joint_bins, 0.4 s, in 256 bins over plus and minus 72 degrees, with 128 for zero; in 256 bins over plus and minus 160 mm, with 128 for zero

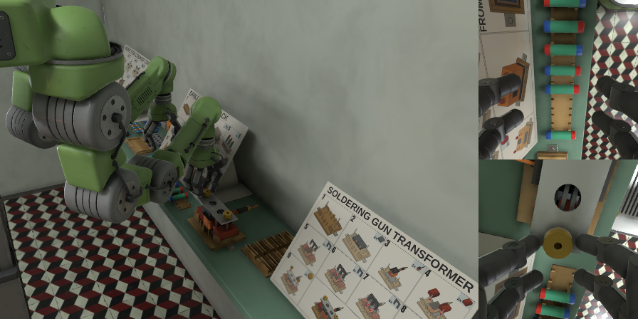R joints -39 9 49 49 129 136 -28, 463 110 106, 0 0 -100, -96 -27 0, 30, tips 19 -23 147, 18 23 147, -18 22 146, -18 -23 146. L joints 25 -15 66 67 105 165 79, 442 369 154, 0 0 -100, -100 1 0, 66, tips 18 41 146, 18 -41 146, -18 -41 146, -18 41 147. Torso joints 745. Base. Camera -46 -850 787, 49 74 -47, 85 -52 6

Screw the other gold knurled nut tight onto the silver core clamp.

129 116 146 119 132 123 40 59 128 128 128 128 128 128 128 128 128 128 128 128 128 128 128 128 128 128 128 134 128 128 128 128 128 128 128 128 128 128 128 128 128 128 128 128
